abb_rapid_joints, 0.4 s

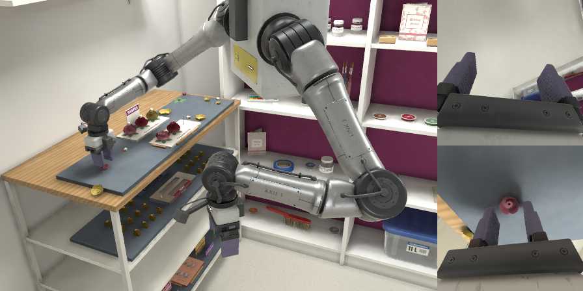R joints 46 36 -66 83 57 -82 -94, 535 -244 55, -1 0 -100, -71 -70 0, 39. L joints -22 44 1 133 42 -101 28, 267 364 112, 0 0 -100, 0 -100 0, 94. Torso joints 548. Base. Camera 462 1119 742, -22 -87 -45, -96 27 -4
T_ROB_R: MoveAbsJ [46.0,36.4,-65.7,82.5,56.7,-81.6,-93.7], vmax, fine, tool0;
T_ROB_R: g_MoveTo 38.9;
T_ROB_L: MoveAbsJ [-21.6,44.2,1.3,132.6,42.0,-101.0,27.9], vmax, fine, tool0;
T_ROB_L: g_MoveTo 94.0;
Set_torso [548.2];
Set_base [0.0,0.0,0.0];

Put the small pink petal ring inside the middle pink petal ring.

T_ROB_R: MoveAbsJ [45.6,36.1,-65.8,81.8,56.3,-80.7,-94.0], vmax, fine, tool0;
T_ROB_L: MoveAbsJ [-21.7,44.2,1.4,132.6,42.0,-101.0,27.9], vmax, fine, tool0;
